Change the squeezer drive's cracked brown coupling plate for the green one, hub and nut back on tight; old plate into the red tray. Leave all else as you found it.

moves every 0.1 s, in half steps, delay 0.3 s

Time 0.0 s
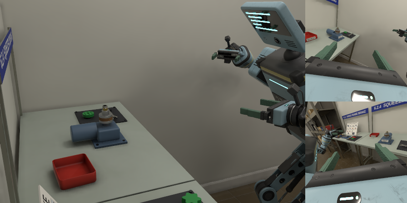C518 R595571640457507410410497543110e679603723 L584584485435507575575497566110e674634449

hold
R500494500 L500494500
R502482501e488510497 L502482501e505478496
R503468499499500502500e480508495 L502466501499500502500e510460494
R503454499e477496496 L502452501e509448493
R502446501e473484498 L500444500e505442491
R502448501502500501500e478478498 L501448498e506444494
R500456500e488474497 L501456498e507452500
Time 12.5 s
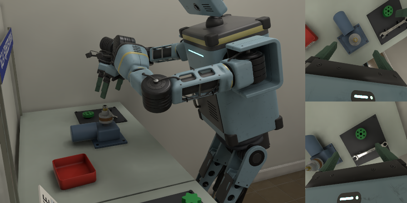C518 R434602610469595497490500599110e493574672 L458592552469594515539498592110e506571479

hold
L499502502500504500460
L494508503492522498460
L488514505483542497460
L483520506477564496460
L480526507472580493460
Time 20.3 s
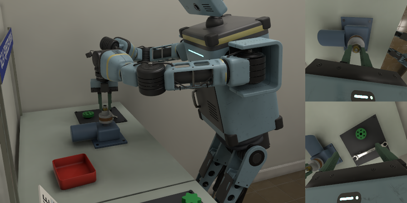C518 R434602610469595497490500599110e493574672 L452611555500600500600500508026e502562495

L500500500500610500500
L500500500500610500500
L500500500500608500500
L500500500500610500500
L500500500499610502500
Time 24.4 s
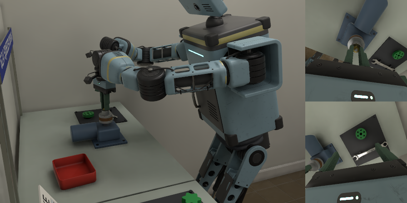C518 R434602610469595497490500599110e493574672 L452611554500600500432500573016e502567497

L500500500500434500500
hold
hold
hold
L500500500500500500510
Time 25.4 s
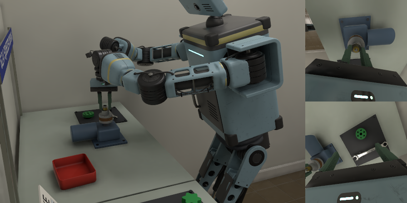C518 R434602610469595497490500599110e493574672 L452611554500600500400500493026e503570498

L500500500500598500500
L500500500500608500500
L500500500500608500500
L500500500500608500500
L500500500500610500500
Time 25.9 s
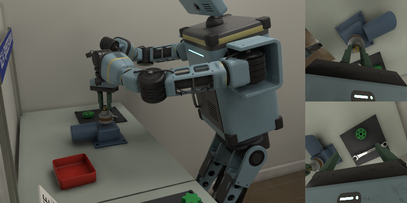C518 R434602610469595497490500599110e493574672 L452611554500600500410500543026e503569497

L500500500501610503500
L500500500502608501500
L500500500500608500500
L499498502499610502500
L500500500499610502500
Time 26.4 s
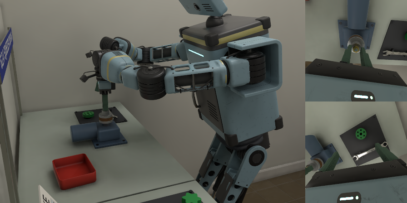C518 R434602610469595497490500599110e493574672 L452611554499600501488499599026e502566496

L500500500500608500500
L500500500500608500500
L500500500500608500500e500500500
L500500500500610500500
L500500500500610500500
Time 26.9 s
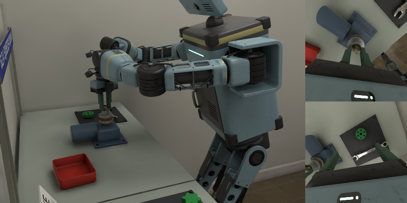C518 R434602610469595497490500599110e493574672 L452611555500600501577500563026e502563495

L500498500499610502500
L500500500499608502500
L500500500500608500500
L500500500500608500500
L500500500500608500500
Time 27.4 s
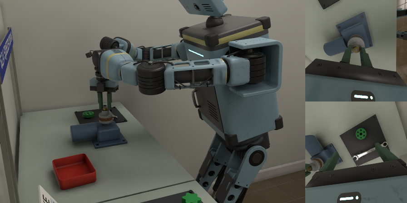C518 R434602610469595497490500599110e493574672 L452611555500600500595501468026e502561495

L500500500500610500500
L500500500500610500500
L500500500500610500500
L500500500499610502500
L500500500499584502500
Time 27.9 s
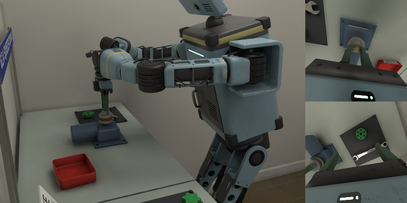C518 R434602610469595497490500599110e493574672 L452611555500600501524501403026e501560495

L500500500500542500500
hold
hold
hold
L500500500500498500486
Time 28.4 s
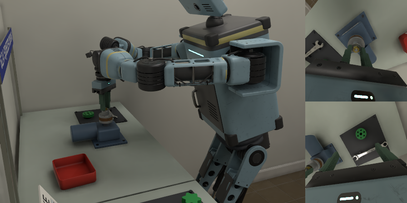C518 R434602610469595497490500599110e493574672 L452611554500600501456500410026e501559495

hold
L500500500500500500500
hold
L500500500500476500500
L500500500500434500495
L500500500500402500500
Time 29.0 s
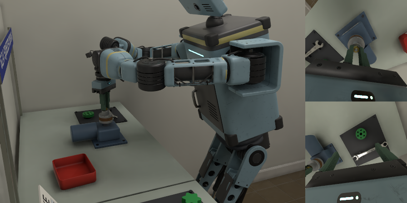C518 R434602610469595497490500599110e493574672 L452611554500600501456500410017e501559495

L502500501500392500500
L502500501501392498500e501512503
L502500501501390498500
L502500501501390498500
L500500500500392500500
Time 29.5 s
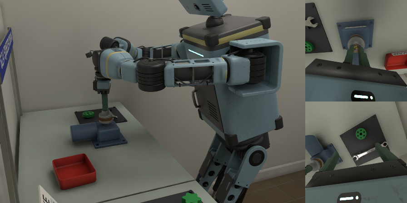C518 R434602610469595497490500599110e493574672 L452611554499600500517500401016e501559495

L500500500500392500500
L500500500501390498500
L502500501501390498500
L501500503500392500500
L500500500500390500500
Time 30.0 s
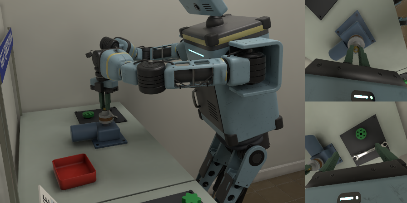C518 R434602610469595497490500599110e493574672 L452611554500600500592500461016e502561495

L500500500500390500500
L500500500500390500500
L499500502502392501500e501516503
L499500502500390500500
L500500500501390498500
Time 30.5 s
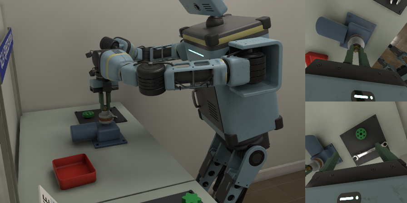C518 R434602610469595497490500599110e493574672 L452611554500600500582500558016e502562495

L500500500502390501500
L500500500500392500500
L500500500501392498500
L500500500501390498500
L500500500500390500500
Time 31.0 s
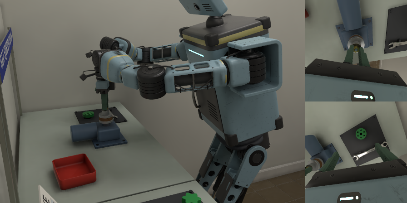C518 R434602610469595497490500599110e493574672 L452611554500600500495500600016e502565496

L500500500500390500500
L500500500500392500500
L500500500500392500500e503518506
L500500500501414498500
L500500500500456500500
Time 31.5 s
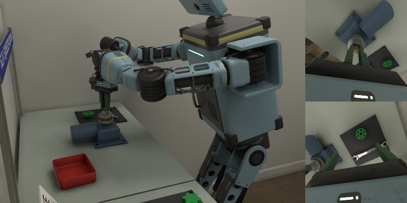C518 R434602610469595497490500599110e493574672 L452611554500600500413500549016e502568497

L500500500500488500500
hold
hold
L500500500500500500510
hold
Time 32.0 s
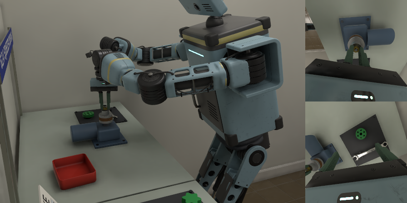C518 R434602610469595497490500599110e493574672 L452611554500600500400500492016e503570498

hold
hold
L500500500500524500500
L500500500500568500500
L500500500500598500500
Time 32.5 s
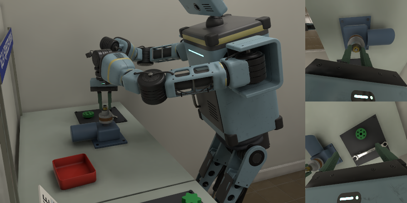C518 R434602610469595497490500599110e493574672 L452611554500600500400500492026e503570498

L500500500500608500500
L500500500500608500500
L500500500500610500500
L500500500500610500500
L500500500499608502500
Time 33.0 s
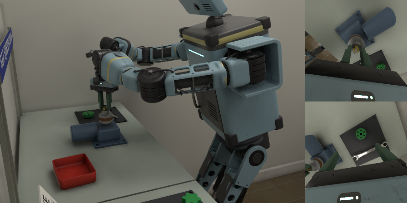C518 R434602610469595497490500599110e493574672 L452611555500600500414500551026e502568497

L500500500500608500500
L500500500500610500500
L500500500502610501500
L500500500502608501500
L500500500500608500500
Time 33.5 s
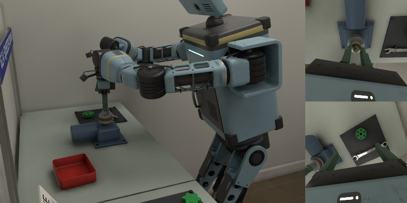C518 R434602610469595497490500599110e493574672 L452611554500600500497500600026e502565496

L500500500499610502500
L500500500499610502500
L500498500500608500500
L500500500500608500500
L500500500500610500500
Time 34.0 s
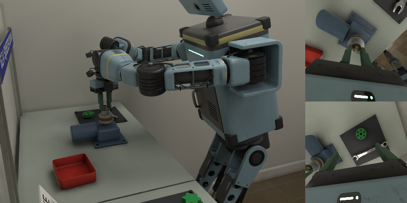C518 R434602610469595497490500599110e493574672 L452611555500600500583500555026e502562495

L500500500500610500500
L500498500499610502500
L500500500499610502500
L500500500500610500500
L500500500500608500500
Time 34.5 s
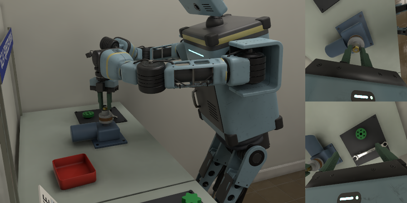C518 R434602610469595497490500599110e493574672 L452611554500600501591500460026e502560495

L500500500500608500500
L500500500500610500500
L499500502499608502500
L499500502499584502500
L502500501500544500500
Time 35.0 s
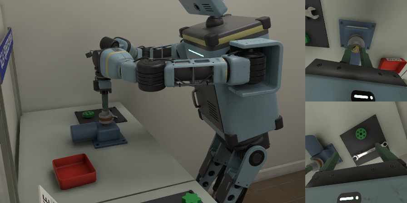C518 R434602610469595497490500599110e493574672 L452611554500600501514501401026e501559494

hold
hold
hold
L498500499500498500486
hold
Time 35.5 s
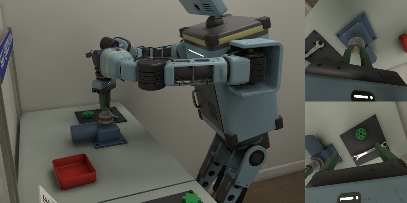C518 R434602610469595497490500599110e493574672 L452611555500600501456501410026e501558494

L500500500
hold
L502500501500476500500e501508503
L502500501500434500495
L502500501500404500500
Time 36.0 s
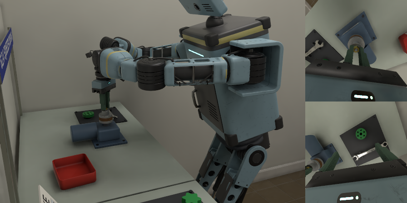C518 R434602610469595497490500599110e493574672 L452611554500600501457501410017e501558494

L502500501501394498500
L502500501501390498500
L502500501501390498500
L502500501501390498500
L502500501501392498500
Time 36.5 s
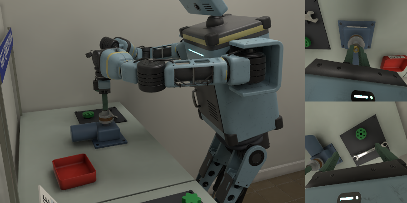C518 R434602610469595497490500599110e493574672 L452611554499600500527501404016e502559495

L502500501501392498500
L502500501501390498500
L501500503500390500500
L501500503500390500500e499514502
L499500502503392499500
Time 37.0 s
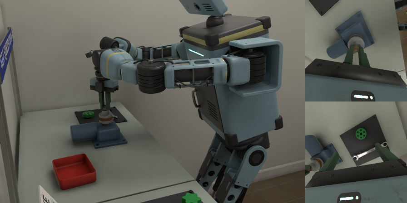C518 R434602610469595497490500599110e493574672 L452611554500600500596500471016e502560495

L499500502503392499500
L500500500500390500500
L500500500500390500500
L499500502501392498500
L499500502501392498500
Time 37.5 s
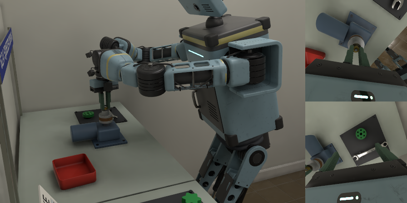C518 R434602610469595497490500599110e493574672 L452611554500600500576500566016e502563495

L499500502502390501500
L500500500500390500500
L500500500500390500500e504514505
L500500500500390500500
L500500500500392500500
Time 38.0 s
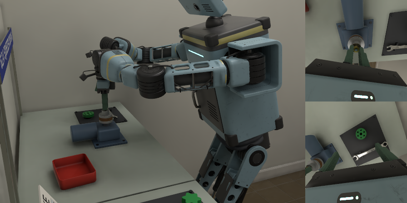C518 R434602610469595497490500599110e493574672 L452611554500600500485500599016e502564496

L500500500500390500500
L500500500503390499500
L500500500503392499500
L500500500500416500500
L500500500500458500500
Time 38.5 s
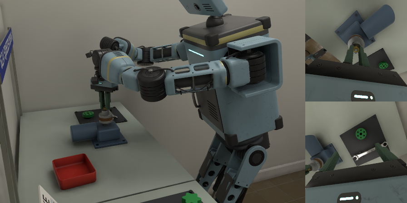C518 R434602610469595497490500599110e493574672 L452611554500600500408500540016e502567497

L500500500500488500500
hold
hold
L500500500500500500510
hold
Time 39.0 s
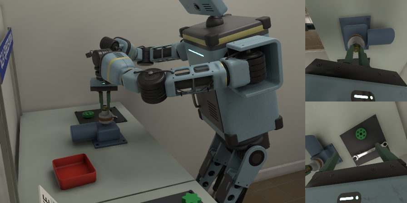C518 R434602610469595497490500599110e493574672 L452610555500600500400500492016e503569497

hold
hold
L500500500500524500500
L500500500500568500500
L500500500500598500500
L500500500500606500500
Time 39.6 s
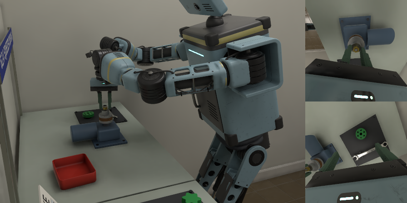C518 R434602610469595497490500599110e493574672 L452610554500600500400500492026e503569497

L500500500500608500500
L500500500500610500500
L500500500499610502500
L500500500499610502500
L500500500500610500500
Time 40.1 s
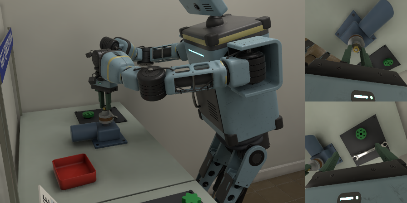C518 R434602610469595497490500599110e493574672 L452611555500600501426500568026e502566497

L500500500500608500500
L500500500500608500500e499500497
L500500500500610500500
L500500500500608500500
L500496500502608501500
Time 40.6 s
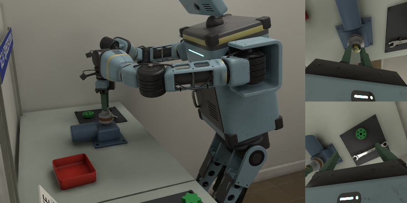C518 R434602610469595497490500599110e493574672 L452611555500600500518500598026e502563496

L500500500500608500500
L500502500499610502500
L499500502499610502500
L500500500500608500500
L500500500500608500500
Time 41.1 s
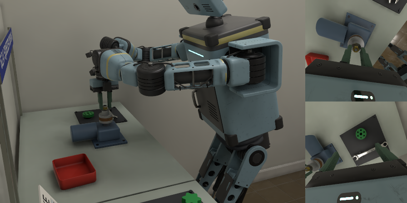C518 R434602610469595497490500599110e493574672 L452610554500600500593500538026e502562495

L500500500500610500500
L500498500500610500500
L500500500500608500500
L500500500500610500500
L500500500500610500500
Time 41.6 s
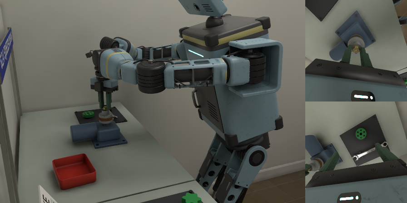C518 R434602610469595497490500599110e493574672 L452611555500600500581500441026e501560495

L500500500499610502500
L500500500499608502500
L500500500500584500500
L500500500500542500500
L500500500500512500500
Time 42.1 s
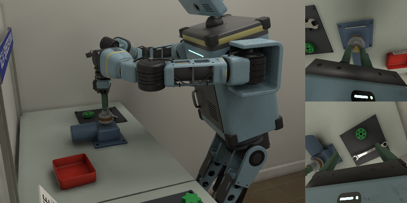C518 R434602610469595497490500599110e493574672 L452611555500600500494500400026e501559495

hold
hold
L500500500500500500486
hold
hold
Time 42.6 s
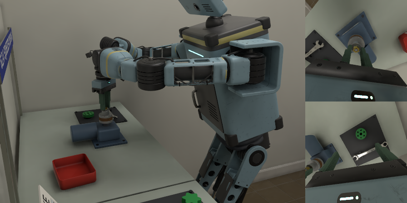C518 R434602610469595497490500599110e493574672 L452611554500600500456500410026e501558495

hold
L500500500500476500500
L500500500500436500495
L500500500500408500500
L500500500501398498500
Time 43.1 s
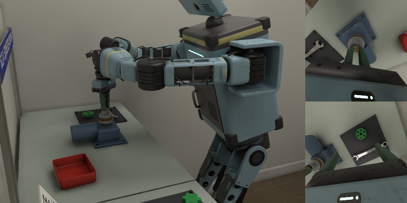C518 R434602610469595497490500599110e493574672 L452610554500600500456500410017e501558495

L502500501501396498500e501510503
L502500501500396500500
L500500500500396500500
L500500500501396498500
L500500500500396500500
